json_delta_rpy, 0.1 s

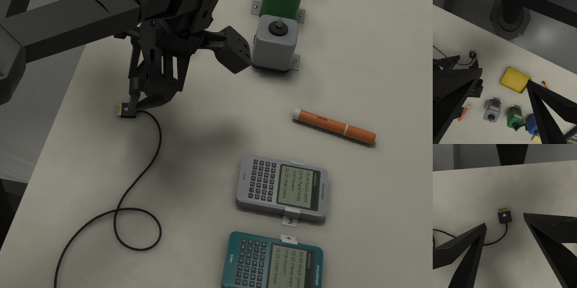R 382 -61 828, -35 -4 -93, -11 99 -1, 55. L 344 56 973, -2 -2 -100, -4 100 -2, 66. Camera 458 -576 1448, 5 57 -82, 99 4 9

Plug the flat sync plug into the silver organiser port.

{"right": {"position": {"x": -0.8, "y": 0.2, "z": -3.2}, "rotation": {"roll": -0.2, "pitch": 0.4, "yaw": -0.7}, "grip": 0.55}}
